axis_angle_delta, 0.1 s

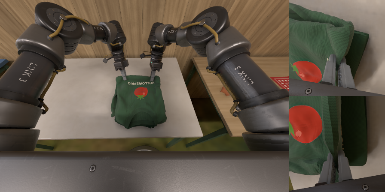R 588 -50 115, -34 15 -93, 94 8 -34, 7. L 594 130 116, -34 -16 -93, 94 -7 -33, 7. Base. Head 0 55. Camera 122 0 579, 57 0 -82, 0 -100 0

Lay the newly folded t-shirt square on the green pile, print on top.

right position: 0.2 0.0 -1.6; rotation: -0.51 -0.81 0.28 0.1; gripper: 0.6
left position: 0.2 0.0 -1.7; rotation: 0.36 -0.92 -0.15 0.1; gripper: 0.7
base: 0.0 0.0 0.0
